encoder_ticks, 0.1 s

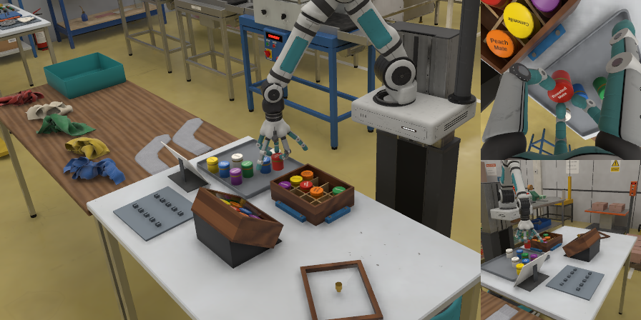R joints 35 24 124 0 32 63, 411 -246 99, 0 0 -100, -14 -99 0, 36, tips 0 -27 133, 105 -34 136, 15 21 133, -15 21 133, -103 -33 137. Torso joints 758. Base. Camera 1601 1039 1044, -55 -69 -48, -74 66 -10
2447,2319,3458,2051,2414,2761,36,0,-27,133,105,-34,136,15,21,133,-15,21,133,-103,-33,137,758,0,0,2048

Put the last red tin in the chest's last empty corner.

2414,2263,3471,2069,2455,2848,21,0,-24,131,102,-33,138,14,19,131,-14,19,132,-100,-32,139,758,0,0,2048
